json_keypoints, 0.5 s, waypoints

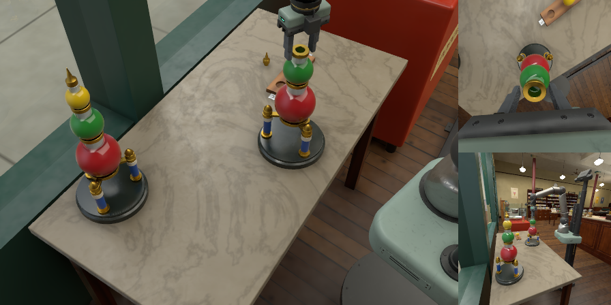R 485 79 342, 0 0 -100, -27 -96 0, 56. Base. Camera -106 814 1085, 49 -41 -77, -67 -74 -3
{"arm": {"points": [484.9, 78.4, 462.0, 495.5, 115.2, 342.1, 475.1, 42.2, 341.9]}, "base": [0.0, 0.0, 0.000]}

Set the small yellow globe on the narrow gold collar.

{"arm": {"points": [489.8, 72.0, 487.6, 500.4, 108.7, 367.7, 480.0, 35.7, 367.5]}, "base": [0.1, -0.2, 0.000]}
